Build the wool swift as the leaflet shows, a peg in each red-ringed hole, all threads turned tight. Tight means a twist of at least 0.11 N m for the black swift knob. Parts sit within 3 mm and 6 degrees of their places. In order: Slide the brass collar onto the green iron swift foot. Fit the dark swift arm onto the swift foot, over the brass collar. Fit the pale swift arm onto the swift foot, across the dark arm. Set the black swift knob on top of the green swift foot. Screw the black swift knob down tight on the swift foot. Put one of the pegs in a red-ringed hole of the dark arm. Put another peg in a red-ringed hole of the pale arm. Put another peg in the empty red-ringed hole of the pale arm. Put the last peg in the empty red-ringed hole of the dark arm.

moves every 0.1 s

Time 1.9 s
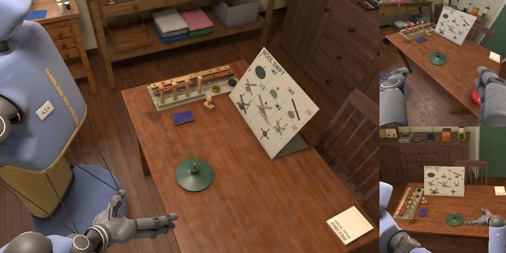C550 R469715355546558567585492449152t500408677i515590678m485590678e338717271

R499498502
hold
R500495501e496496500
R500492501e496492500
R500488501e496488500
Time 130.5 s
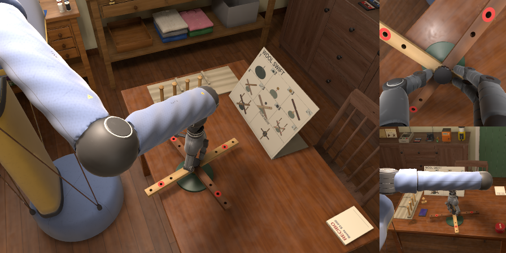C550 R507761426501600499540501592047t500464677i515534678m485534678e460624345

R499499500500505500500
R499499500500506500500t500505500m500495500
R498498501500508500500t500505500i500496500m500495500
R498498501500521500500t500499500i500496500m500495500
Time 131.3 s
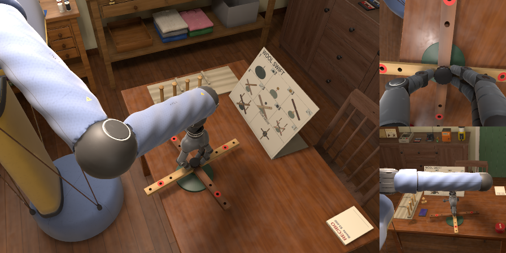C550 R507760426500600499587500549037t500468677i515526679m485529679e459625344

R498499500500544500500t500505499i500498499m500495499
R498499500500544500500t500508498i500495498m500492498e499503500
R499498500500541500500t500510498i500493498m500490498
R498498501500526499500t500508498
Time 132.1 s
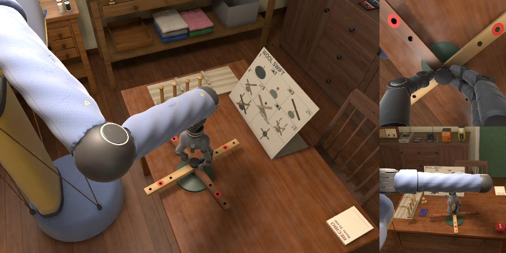C550 R507761427501600500598499480032t500472676i515526678m485528678e458627344

R498499499499507500500
R497499500500513500500
R497499500500516500500
R498499500500515500500
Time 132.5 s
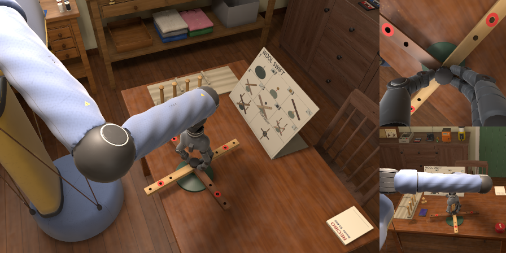C550 R507761427500600499593500463032t500472676i515526678m485528678e458628344

R498498500500510500500
hold
hold
R499498501
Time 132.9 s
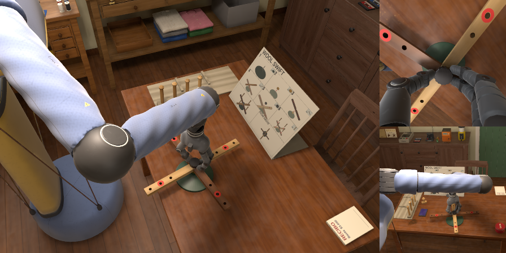C550 R507761427500600500591500458032t500472676i515526678m485528678e458628344

hold
hold
hold
R499498501500500500500
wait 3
Rm500491498
R498498500t500503499i500498499m500496499
R497498500t500499500i500501500m500501500
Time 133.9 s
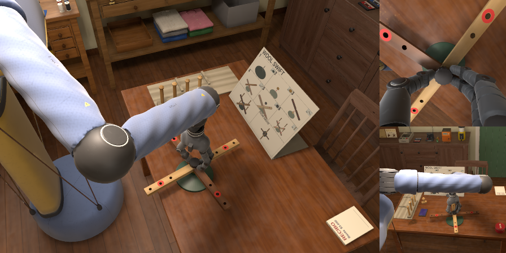C550 R507761427500600500591500458033t500471676i515526678m485528678e458628344

R497499499499501500500t500498500i500502500m500502500
Rt500497500i500503500m500502500
Rt500496500i500503500m500503500
R498498500t500494500i500507500m500505500
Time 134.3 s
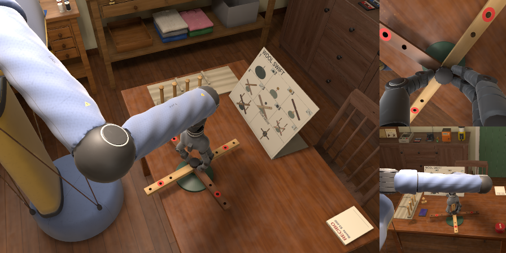C550 R507761427500600499591500458039t500468676i515529678m485531678e458628344

Ri500508500
hold
Ri500502500
hold
hold
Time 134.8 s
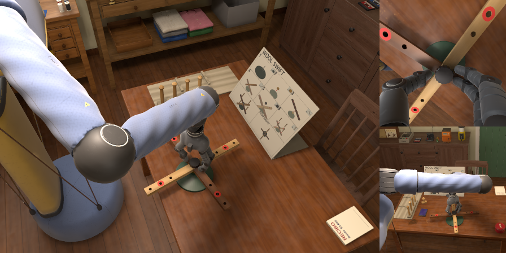C550 R507761427500600499591500458049t500464676i515536678m485535678e458628344

hold
hold
R499489501t500503500i500495500m500496499
R499481502500500499500t500502500i500498500m500497499
R497480506500497497500t500502500i500497500m500497500
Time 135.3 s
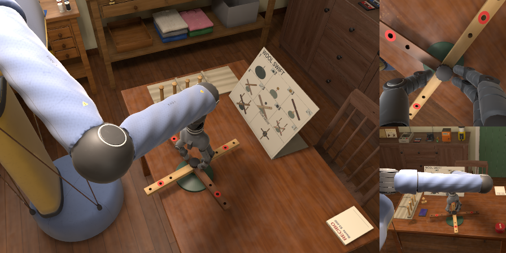C550 R507756427501600499591499458045t500466676i515533678m485533678e457627343

R493484513499494494500t500502500i500498500m500498500
R490487521499490491500t500506499i500495499m500495499
R488489526498488489500t500501500i500499500m500499500
R487490528498486488500
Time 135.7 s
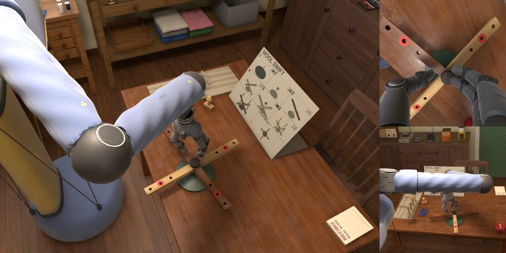C550 R503751436515599498595485472039t500469676i515531678m485530677e457627343

R486491530498485487500t500498501
R486491530498485487500e502504503
R485492530498485488500
R486492531498485488500
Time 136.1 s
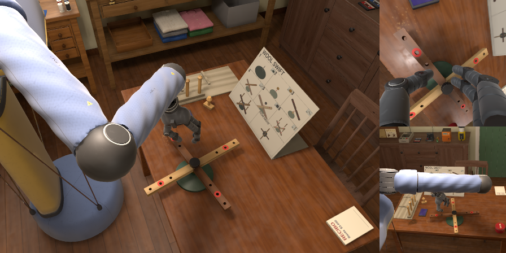C550 R499748448533595500594467494041t500467677i515531678m485531678e459629345

R485493532498484489500
R484493534497483490500
R484493535497483491500
R485492537497483492500e507510511
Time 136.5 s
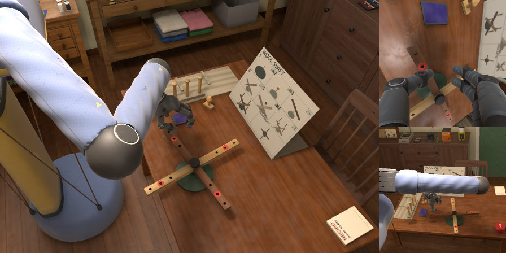C550 R493745462545589506587455518041t500467677i515531678m485531678e461635350

R484492537497482493500e507508513
R484492538496482495500e511508514
R484493539496481497500e512508519
R484493540495481500500
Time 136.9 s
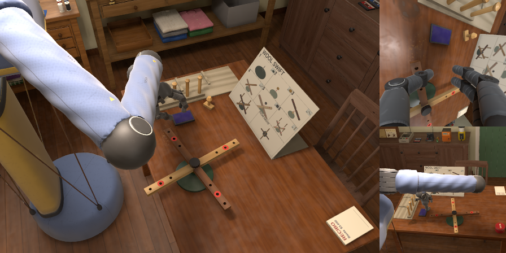C550 R487743478548587514576451543041t500467677i515531678m485531678e467639359

R485493539494481502500
R486493539494482504500
R486494537493483505500e526500538
R486495535493484507500e526496541
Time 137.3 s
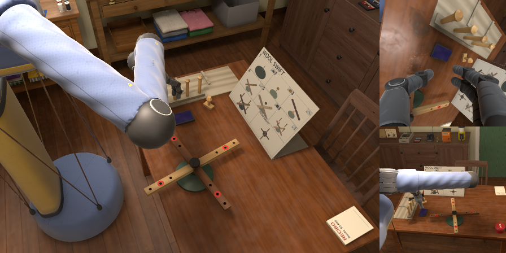C550 R481741494539591517564460566041t500467677i515531678m485531678e477641374

R487495535492484508500e526495542
R488496534492484509500e529483546
R488497532492485509500e532470551
R489497531492485510500e531463552
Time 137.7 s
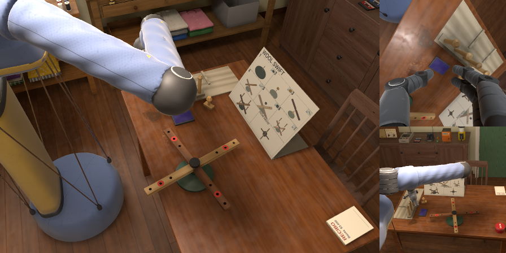C550 R476740507524596514550476583041t500467677i515531678m485531678e490635395

R489498531491485511500e528464553
R490499530491486511500e523468553
R490500529492486511500e518470553
R491503525493488509500e512482543
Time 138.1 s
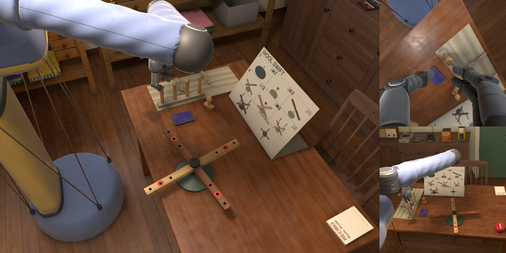C550 R472741519507600505534493594041t500467677i515531678m485531678e500621419

R493505519494491507500e506496532
R494506512496494505500e502503519
R497505507498496503500
R498504504
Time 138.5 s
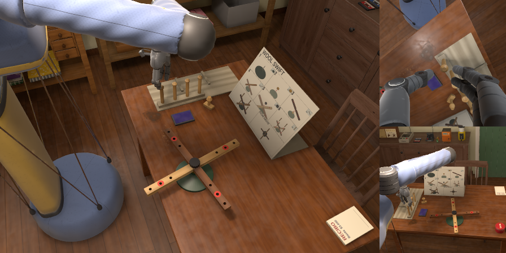C550 R470744524500600500526500596041t500467677i515531678m485531678e502620430

hold
R498500501
hold
hold
hold
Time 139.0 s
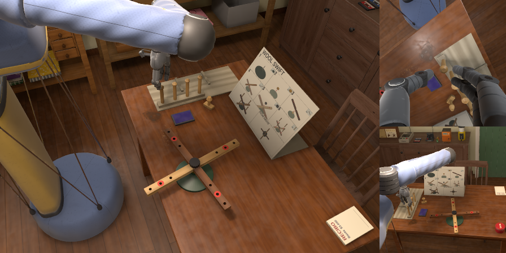C550 R470744524500600500526500596041t500467677i515531678m485531678e502621430

R498508501t500505500i500492500m500495500
R497517501i500490500
R497523500t500505500i500495500
R498525500500500500500t500505500i500496500m500495500
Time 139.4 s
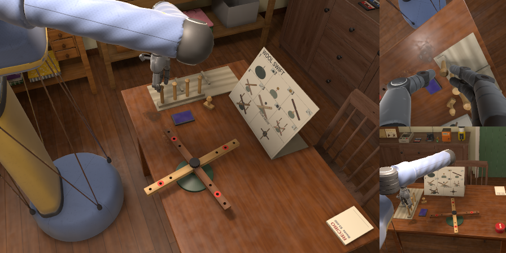C550 R469751524500600500526500596031t500472677i515524678m485527678e501625431

R499525500t500505500i500498500m500496500
R499522501t500501500i500499500m500500501e497512501
R499516501t500504499i500497499m500498499
R498509501t500501500i500499500m500498500
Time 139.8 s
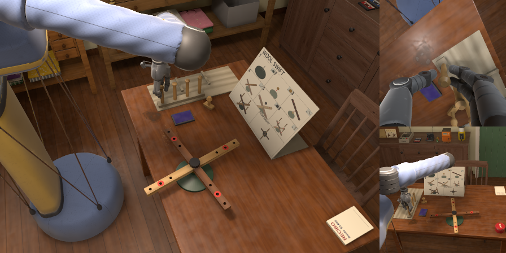C550 R469760524500600500526500596025t500476677i515522678m485524678e500631432

R499504500t500504499i500498499m500497499
R499502500t500506498i500496499m500495499
Rt500500501i500500501m500499500
Rt500498501i500501501
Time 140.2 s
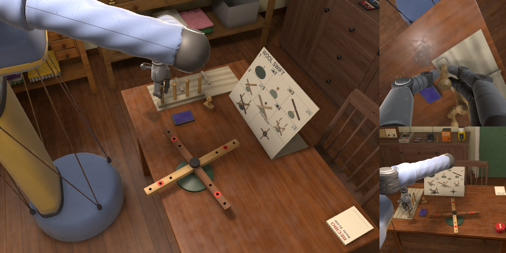C550 R469762524500600500526500596016t500481675i515519677m485520677e499632432

hold
hold
Rt500505500i500495500m500496501
R499498501t500505500
Rt500505500i500495500m500496500
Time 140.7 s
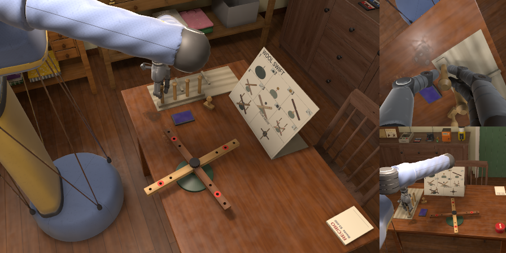C550 R469762524500600500526500596014t500481677i515518678m485519678e499632432

Rt500505500i500495500m500494500
Rt500505500i500495500m500494500
Rt500505500i500495500
Rt500501500i500499500m500499500
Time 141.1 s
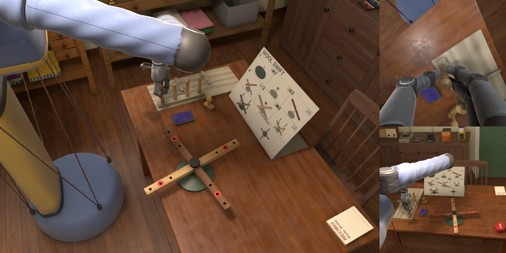C550 R469762524500600500526500596005t500485677i515513679m485514679e499632432

Rt500503498i500498498m500497498
Rt500506497i500495498m500495498
Rt500508496i500494497m500494497
Rt500507497
